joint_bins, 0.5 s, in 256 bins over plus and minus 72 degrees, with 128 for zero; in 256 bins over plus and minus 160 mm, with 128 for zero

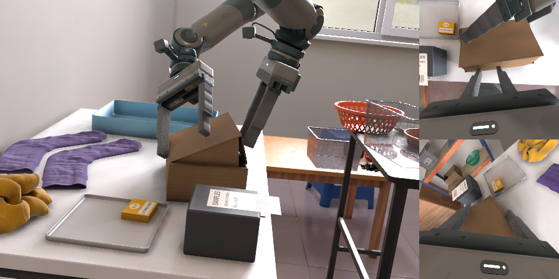R joints 65 36 -100 84 -53 39 -32, 568 -50 104, -12 75 -65, 71 -39 -58, 106. L joints 76 -2 -116 110 53 -84 131, 440 -85 116, 30 5 -95, 17 -99 0, 45. Torso joints 880. Camera 463 954 374, 5 -97 -25, -99 -8 9

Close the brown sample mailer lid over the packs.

134 126 120 134 115 123 133 210 125 128 126 125 125 129 127 90 128
